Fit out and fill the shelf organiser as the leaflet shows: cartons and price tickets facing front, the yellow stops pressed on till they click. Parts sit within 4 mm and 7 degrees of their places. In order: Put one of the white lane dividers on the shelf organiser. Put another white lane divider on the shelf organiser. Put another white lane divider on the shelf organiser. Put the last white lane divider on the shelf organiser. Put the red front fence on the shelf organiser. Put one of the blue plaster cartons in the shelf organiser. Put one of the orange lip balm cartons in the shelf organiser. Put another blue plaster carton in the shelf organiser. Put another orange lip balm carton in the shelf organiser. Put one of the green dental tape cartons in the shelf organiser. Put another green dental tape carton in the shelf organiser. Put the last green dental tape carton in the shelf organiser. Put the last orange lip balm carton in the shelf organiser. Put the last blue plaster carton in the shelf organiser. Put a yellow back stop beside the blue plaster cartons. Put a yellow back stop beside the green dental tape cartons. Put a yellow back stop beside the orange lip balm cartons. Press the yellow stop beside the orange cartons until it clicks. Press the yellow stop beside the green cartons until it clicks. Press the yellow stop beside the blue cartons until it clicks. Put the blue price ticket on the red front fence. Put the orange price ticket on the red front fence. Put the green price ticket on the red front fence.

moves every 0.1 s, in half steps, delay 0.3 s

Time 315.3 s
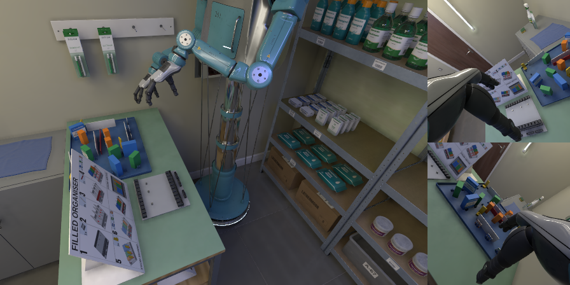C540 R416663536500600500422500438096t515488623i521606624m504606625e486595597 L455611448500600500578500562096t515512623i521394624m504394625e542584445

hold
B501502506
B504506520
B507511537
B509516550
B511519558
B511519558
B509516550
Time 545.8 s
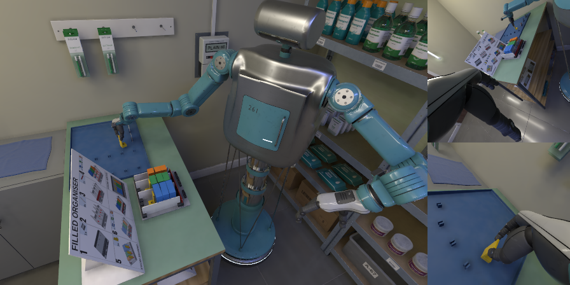C540 R387692485490599490430500571010t515529624i515565625m507544565e475652503 L580639335500600500598500482096t515512623i521394624m504394625e656618366

R548482430497410499500e511486563
R547484428496408500500e499478557
R545486429496408500500
R547486428497410497500
R546486427497410497500
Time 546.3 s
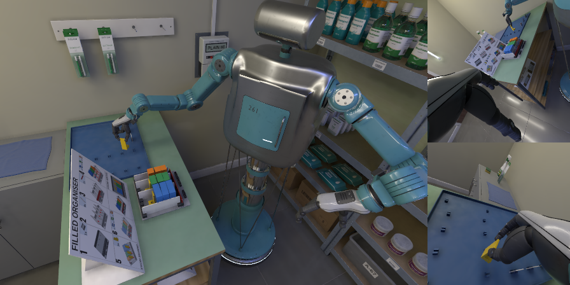C540 R398684469499599485400500508010t515529624i515565625m507544563e480651517 L580639335500600500598500482096t515512623i521394624m504394625e656618366

R546486427495408498500
R544486427494408496500
R544484427496410495500
R545486425498410496500e451480439
R545486425498410496500e454488418
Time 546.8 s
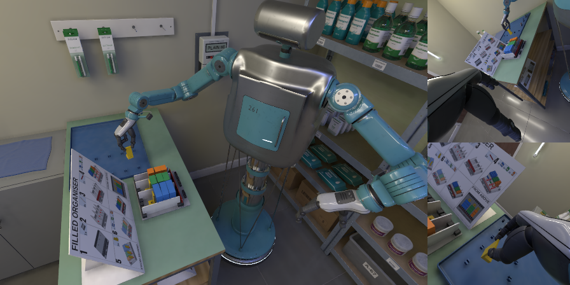C540 R411680449512598488428500431010t515529624i515565625m507544563e472642525 L580639335500600500598500482096t515512623i521394624m504394625e656618366

R545486425498410496500e458488403
R544488427498414496500
R538496439498426496500
R530506456499446498500
R519510474500468500500
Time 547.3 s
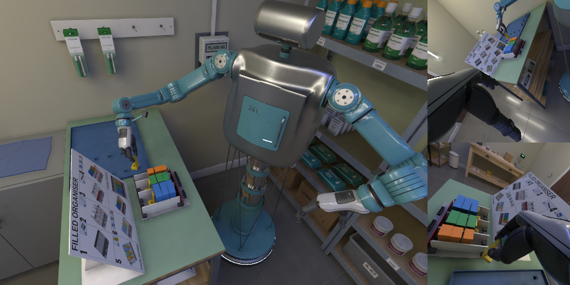C540 R423677430520598501503501400010t515529624i515565625m507544563e459636507 L580639335500600500598500482096t515512623i521394624m504394625e656618366

R506506489500486500500
hold
R500500500
hold
hold
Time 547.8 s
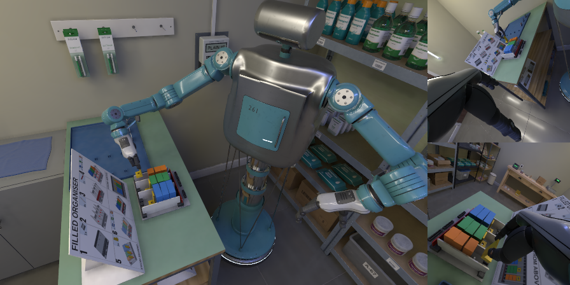C540 R428678422520598508538500407010t515529624i515565625m507544563e455634490 L580639335500600500598500482096t515512623i521394624m504394625e656618366

hold
R507516506498498501500
R515532509
R523546512499496503500
R523552512499496503500
R517544508
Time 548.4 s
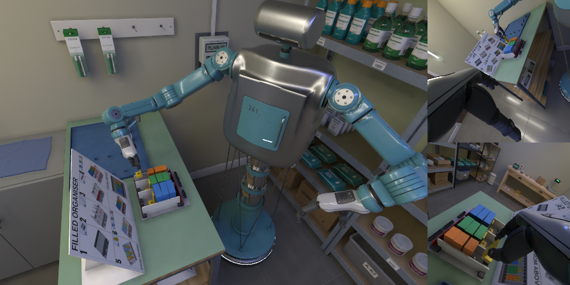C540 R429679422520598508538500407010t515529624i515565625m507544563e456634490 L580639335500600500598500482096t515512623i521394624m504394625e656618366

R509530505
R505516502
hold
hold
hold
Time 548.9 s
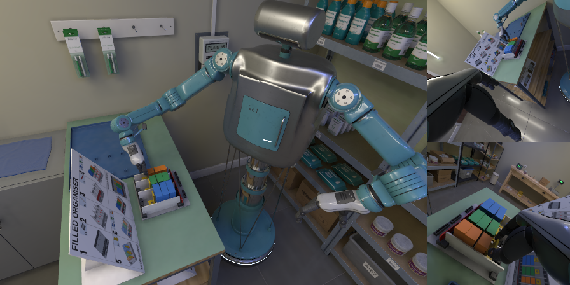C540 R433690424518598508540500408010t515529624i515565625m507544563e459639493 L580639335500600500598500482096t515512623i521394624m504394625e656618366

R500502500
R500506500
R500510500
R500512500
R500512500
R500512500
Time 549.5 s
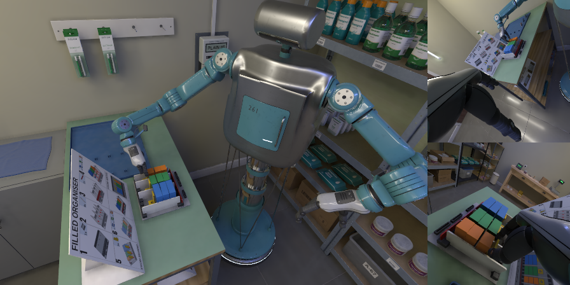C540 R434692424518598508540500408010t515529624i515565625m507544563e460639493 L580639335500600500598500482096t515512623i521394624m504394625e656618366

R500508500
hold
hold
Rt500508498i501492498m500501500
Rt500502500i500498500m500501500
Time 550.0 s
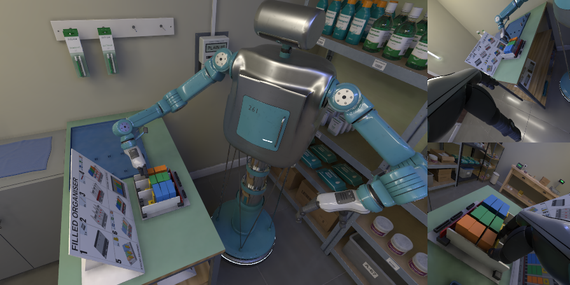C540 R434695424518598507540500408012t515529625i515566626m507545563e460640492 L580639335500600500598500482096t515512623i521394624m504394625e656618366

Rt500499500i500501500m500499500
Rt500498500i500501500m500499500
Rt500498500i500502500
Rt500498500i500502500
Rt500497500i500503500
Ri500502500m500500503
Rm500500506
Rm500501507
R500496500m500500506
R500480500m500500502
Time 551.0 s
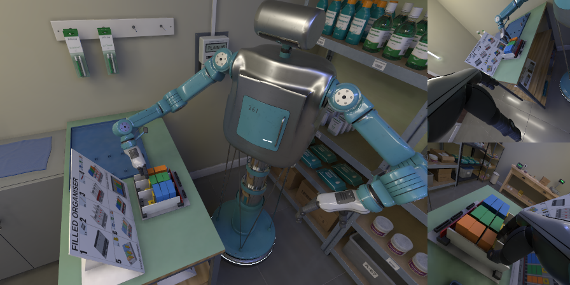C540 R434695424518598508540500408017t515525625i515570626m507544563e460640492 L580639335500600500598500482096t515512623i521394624m504394625e656618366

R500464500m500500502
R500454500m500500502
R500456500
R500474500m500500502
R500492500m500500502
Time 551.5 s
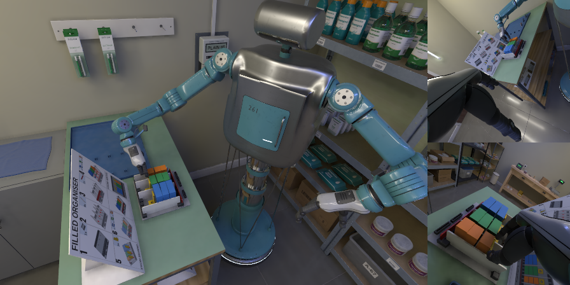C540 R434691425518598508540500408018t515524625i515570626m507544571e460639493 L580639335500600500598500482096t515512623i521394624m504394625e656618366

hold
hold
R495500498501516502500t500497500i500503500
R491502495502536505500t500492500i500508500
R486504493504558509500
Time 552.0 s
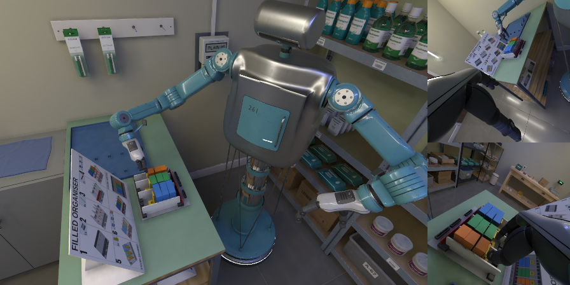C540 R434685425518598508540500408018t515524625i515570626m507543574e459638495 L580639335500600500598500482096t515512623i521394624m504394625e656618366

R481506493507574510500
R481504491507578510500
R482506489509578509500
R480506489510582508500
R480508489511584506500e526530475
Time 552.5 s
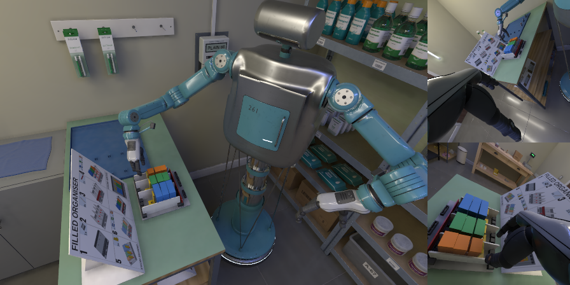C540 R430686423515599504494505400029t515517625i515578626m507544574e462640503 L580639335500600500598500482096t515512623i521394624m504394625e656618366

R477510488513586505500
R477514488514586502500
R482518490513570501500
R488520492511548500500
R494514496506526499500
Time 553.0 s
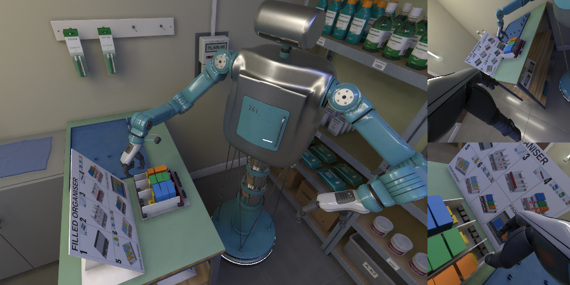C540 R424688420512599505426512434029t515516624i515578626m507544574e468647500 L580639335500600500598500482096t515512623i521394624m504394625e656618366

hold
hold
hold
R503518501
R503540503
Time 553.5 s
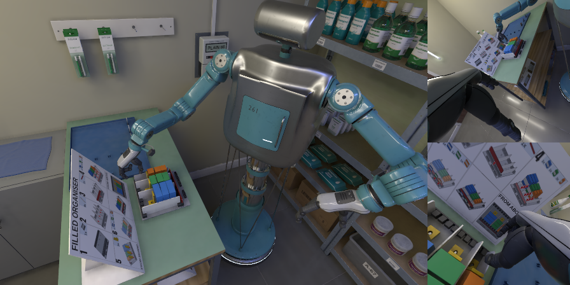C540 R422691419515599506410516461029t515516624i515578626m507544574e471649490 L580639335500600500598500482096t515512623i521394624m504394625e656618366

R506558504
R508562503498500501500
R508552503
R508538503
R503526501
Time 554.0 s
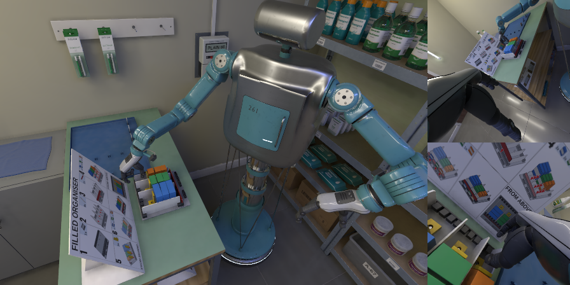C540 R423700419515599507410516460029t515516624i515578626m507544574e473651490 L580639335500600500598500482096t515512623i521394624m504394625e656618366

R500520500
R501522502
R503524501t502502500
R503526503
R504526505t503504500
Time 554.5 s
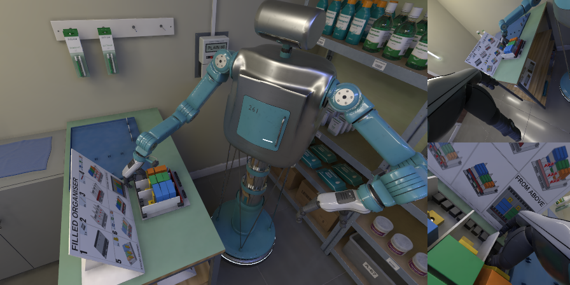C540 R424707420514599506410515460032t513514624i515578626m507544574e475653490 L580639335500600500598500482096t515512623i521394624m504394625e656618366

R505526506t504505501
Rt505506501
R505526506
Rt505507500
R505524506t506508500
R504504505
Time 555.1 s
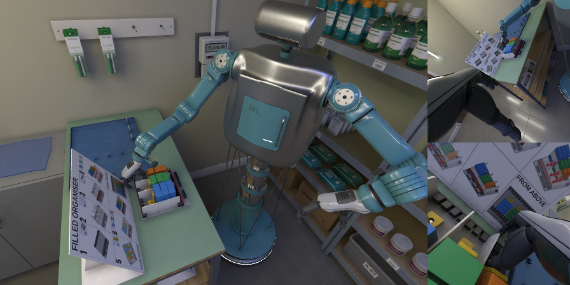C540 R423707419515599506410517460033t513512624i515578626m507544574e475652489 L580639336500600500598500482096t515512623i521394624m504394625e656618366

R502480504t506508500
R497448497t505507500
R495424494t499499500
R502430479t497496500
R510450463t496495500
R520484447
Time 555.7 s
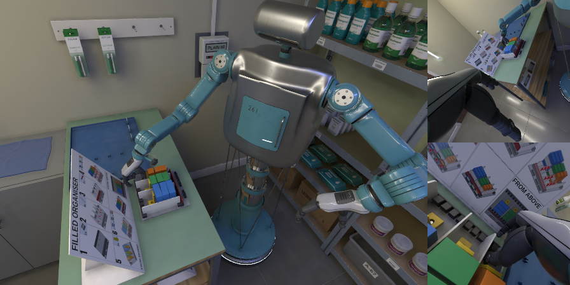C540 R423702420515599506410516460026t519520624i515578626m507544574e474652490 L580639335500600500598500482096t515512623i521394624m504394625e656618366

R525516445
R522550466
R514568492
R508564503
R506546504
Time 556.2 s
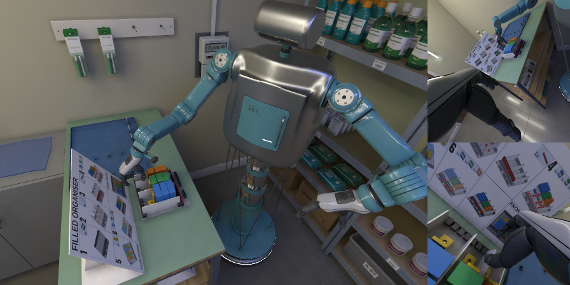C540 R427693409514599506410516460030t515516624i515578626m507544574e473651482 L580639335500600500598500482096t515512623i521394624m504394625e656618366

R505530502
R503522501
R501522502
R501524502t502501500
R502526504
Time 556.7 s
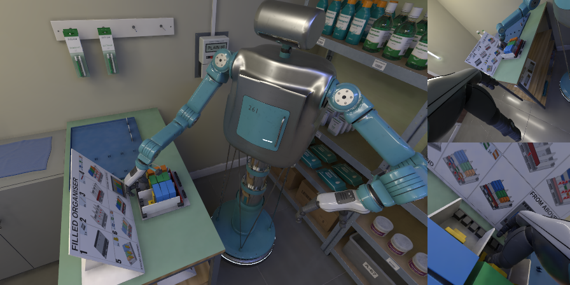C540 R429707408514599506410515460031t514515624i515578626m507544574e477653481 L580639335500600500598500482096t515512623i521394624m504394625e656618366

Rt503503501
R505526506t504505501
hold
Rt505506501
Rt505507500
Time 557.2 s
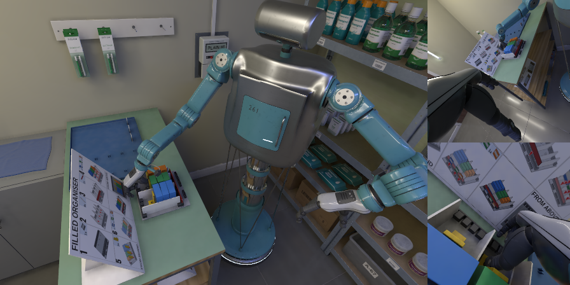C540 R428707408515599506410516460034t513512624i515578626m507544574e477652479 L580639336500600500598500482096t515512623i521394624m504394625e656618366

R505522506t506507500
R503502507t506508500
R500474504t506508500
R495440498t505506500e483490512
R494418492t499499500
R505430472t497496500
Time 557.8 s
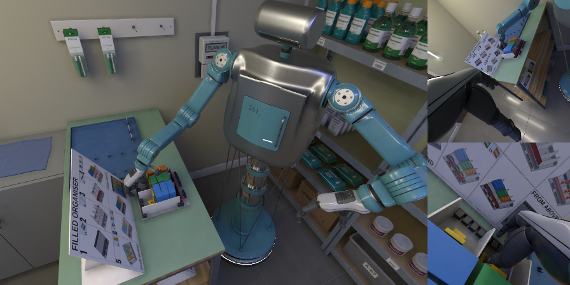C540 R429706408516599507410517460028t517517624i515578626m507544574e477653480 L580639335500600500598500482096t515512623i521394624m504394625e656618366

R520458447t496495500
R530486430
R533510428
R527544453
R515572484
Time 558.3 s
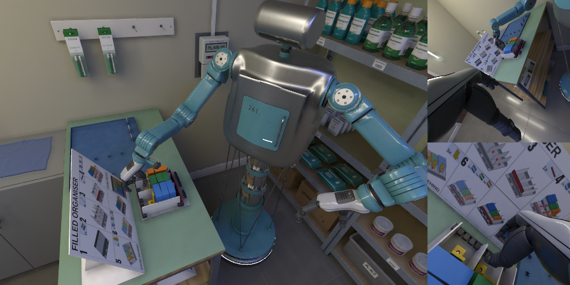C540 R431691400514599506410515460029t516517624i515578626m507544574e474650476 L580639335500600500598500482096t515512623i521394624m504394625e656618366

R509570500
R506552504
R505536502
R503524501
R501522502
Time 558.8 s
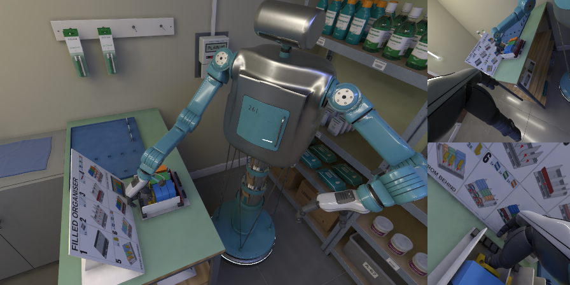C540 R436704392514599506410516460030t515516624i515578626m507544574e479650467 L580639335500600500598500482096t515512623i521394624m504394625e656618366

R502526504t502501500
R502526505t503502501
R503526507t504504501
R503526507t505504501
Rt506505501
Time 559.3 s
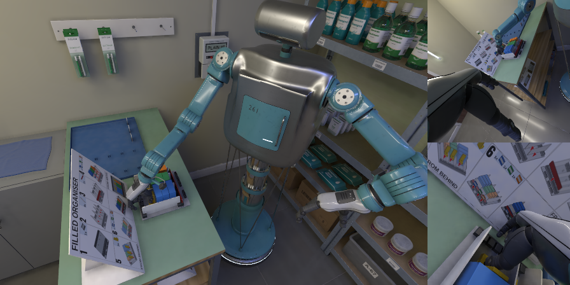C540 R436707391515599506410516460033t512513624i515578626m507544574e479650466 L580639336500600500598500482096t515512623i521394624m504394625e656618366

Rt506506500
Rt507506500
R505522506t505505500i500497500
R503502507t503509500i500491500
R503472507t502512500i500487500
R497424508t501512500i500487500
